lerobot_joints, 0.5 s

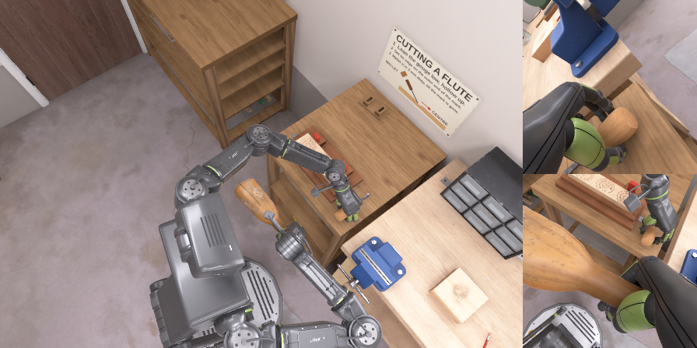R joints 81 20 -77 133 71 -89 98, 266 46 1039, -39 17 -90, 88 34 -32, 0, tips 13 49 119, 21 43 122, 6 35 117, -11 44 118, -27 46 108. L joints 73 31 -91 73 103 -46 -49, 554 80 874, 7 1 -100, -19 98 0, 40, tips 15 -19 125, 24 -74 125, 6 -74 125, -10 -40 67, -22 -39 60. Torso joints 463. Base. Camera 107 -254 2278, 14 39 -91, 93 -37 -2
{"right_j1.pos": 81.1, "right_j2.pos": 19.8, "right_j3.pos": -76.6, "right_j4.pos": 133.5, "right_j5.pos": 71.4, "right_j6.pos": -89.1, "right_j7.pos": 97.8, "right_grip.pos": 0, "right_thumb_x.pos": 13.1, "right_thumb_y.pos": 48.9, "right_thumb_z.pos": 119.1, "right_index_x.pos": 20.6, "right_index_y.pos": 42.6, "right_index_z.pos": 122.3, "right_middle_x.pos": 5.5, "right_middle_y.pos": 34.9, "right_middle_z.pos": 117.0, "right_ring_x.pos": -10.8, "right_ring_y.pos": 43.9, "right_ring_z.pos": 118.2, "right_little_x.pos": -26.9, "right_little_y.pos": 46.4, "right_little_z.pos": 108.4, "left_j1.pos": 73.4, "left_j2.pos": 30.7, "left_j3.pos": -90.6, "left_j4.pos": 72.9, "left_j5.pos": 103.3, "left_j6.pos": -46.3, "left_j7.pos": -48.9, "left_grip.pos": 42, "left_thumb_x.pos": 15.2, "left_thumb_y.pos": -19.4, "left_thumb_z.pos": 124.7, "left_index_x.pos": 23.5, "left_index_y.pos": -74.3, "left_index_z.pos": 125.3, "left_middle_x.pos": 5.9, "left_middle_y.pos": -74.4, "left_middle_z.pos": 125.5, "left_ring_x.pos": -9.9, "left_ring_y.pos": -40.3, "left_ring_z.pos": 66.5, "left_little_x.pos": -21.7, "left_little_y.pos": -38.7, "left_little_z.pos": 59.9, "t1.pos": 462.7, "forward.pos": 0.0, "left.pos": 0.0, "turn_left.pos": 0.0}

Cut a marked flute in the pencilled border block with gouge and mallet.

{"right_j1.pos": 80.6, "right_j2.pos": 20.6, "right_j3.pos": -76.1, "right_j4.pos": 133.9, "right_j5.pos": 71.3, "right_j6.pos": -88.2, "right_j7.pos": 97.6, "right_grip.pos": 0, "right_thumb_x.pos": 22.2, "right_thumb_y.pos": 78.4, "right_thumb_z.pos": 100.5, "right_index_x.pos": 16.5, "right_index_y.pos": 11.7, "right_index_z.pos": 99.5, "right_middle_x.pos": 5.5, "right_middle_y.pos": 35.0, "right_middle_z.pos": 117.1, "right_ring_x.pos": -11.3, "right_ring_y.pos": 43.5, "right_ring_z.pos": 118.5, "right_little_x.pos": -26.5, "right_little_y.pos": 46.3, "right_little_z.pos": 108.3, "left_j1.pos": 73.5, "left_j2.pos": 30.8, "left_j3.pos": -90.6, "left_j4.pos": 73.0, "left_j5.pos": 103.3, "left_j6.pos": -46.3, "left_j7.pos": -48.8, "left_grip.pos": 16, "left_thumb_x.pos": 16.0, "left_thumb_y.pos": -40.0, "left_thumb_z.pos": 119.7, "left_index_x.pos": 22.7, "left_index_y.pos": -63.5, "left_index_z.pos": 123.5, "left_middle_x.pos": 5.9, "left_middle_y.pos": -62.6, "left_middle_z.pos": 122.8, "left_ring_x.pos": -9.9, "left_ring_y.pos": -40.3, "left_ring_z.pos": 64.5, "left_little_x.pos": -20.7, "left_little_y.pos": -38.8, "left_little_z.pos": 57.9, "t1.pos": 462.6, "forward.pos": 0.0, "left.pos": 0.0, "turn_left.pos": 0.0}
